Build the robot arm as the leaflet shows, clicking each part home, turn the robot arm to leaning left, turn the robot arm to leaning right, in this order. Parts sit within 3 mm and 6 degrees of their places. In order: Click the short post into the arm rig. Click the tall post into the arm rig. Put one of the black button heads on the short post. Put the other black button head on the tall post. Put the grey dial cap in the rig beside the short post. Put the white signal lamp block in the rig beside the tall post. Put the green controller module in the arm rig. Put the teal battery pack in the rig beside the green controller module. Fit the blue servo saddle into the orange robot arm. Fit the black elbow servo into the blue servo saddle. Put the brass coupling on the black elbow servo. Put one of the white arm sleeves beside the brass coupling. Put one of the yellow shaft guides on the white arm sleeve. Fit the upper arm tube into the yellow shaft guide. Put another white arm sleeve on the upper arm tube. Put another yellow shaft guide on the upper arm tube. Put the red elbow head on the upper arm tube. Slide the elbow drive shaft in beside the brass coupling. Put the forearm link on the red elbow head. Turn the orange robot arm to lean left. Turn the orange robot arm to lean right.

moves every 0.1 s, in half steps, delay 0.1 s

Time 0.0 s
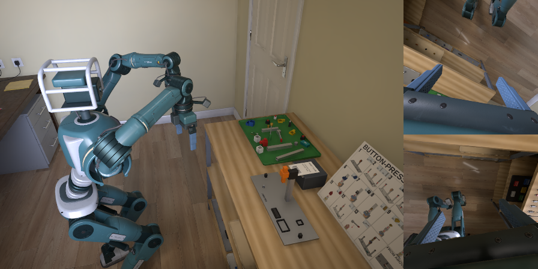C534 R484647457500600500547500412110e436613403 L469649531500600499453501588110e404608565

hold
R500496500 L500496500
R500482500e500482500 L500482500e500482500
R500466500e500464500 L500466500e500464500
R500454500e500456500 L500454500e500456500
R500448500e499454504 L500446500e501458496
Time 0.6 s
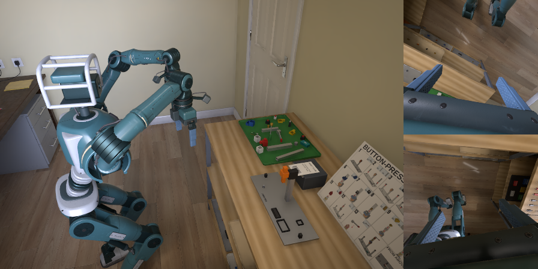C534 R484641457500600500547500412110e436609404 L469643531500600499453501588110e404604565

R500452500e500456502 L500452500e500458498
R500458500e500458500 L500460500e500460500
R500460500e500460500 L500460500e500460500
R500460500e500460500 L500460500e500460500
R500462500e500460498 L500462500e500458502
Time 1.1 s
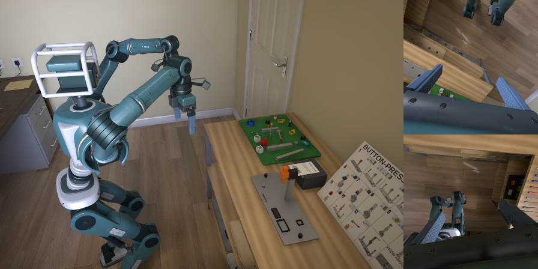C534 R484627457500600500547500412110e436595404 L469629531500600499453501588110e404590565

R500472500e501464494 L500472500e499458504
R500488500e501480496 L500486500e499474504
hold
hold
hold
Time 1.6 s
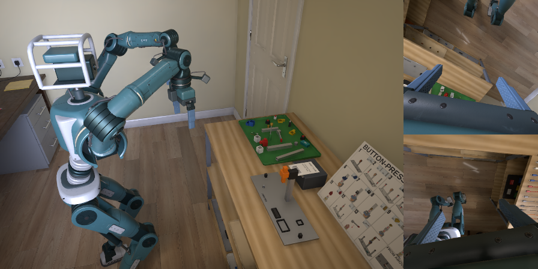C534 R484624457500600500547500412110e436591403 L469626531500600499453501588110e404585565

hold
L500500500
B502500496
B506500488
B511500479
B515500470
